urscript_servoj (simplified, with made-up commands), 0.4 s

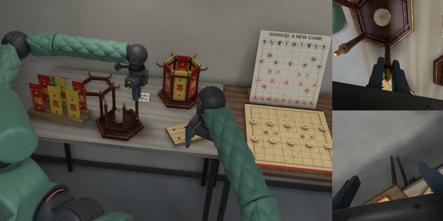R joints 151 79 -121 127 -64 106 -131, 498 -434 300, 0 0 -100, 0 100 0, 110. L joints 105 28 -93 100 103 -91 -19, 753 4 180, 0 0 -100, 100 0 0, 15. Torso joints 462. Base. Camera -432 -790 1256, 68 37 -63, 51 -86 4
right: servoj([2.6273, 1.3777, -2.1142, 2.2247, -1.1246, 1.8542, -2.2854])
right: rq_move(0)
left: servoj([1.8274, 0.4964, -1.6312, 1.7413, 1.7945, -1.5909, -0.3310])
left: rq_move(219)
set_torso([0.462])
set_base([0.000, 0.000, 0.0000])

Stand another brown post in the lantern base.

left: servoj([1.8035, 0.4989, -1.6391, 1.7515, 1.7709, -1.5741, -0.3253])
left: rq_move(236)
set_base([0.000, 0.000, -0.0002])
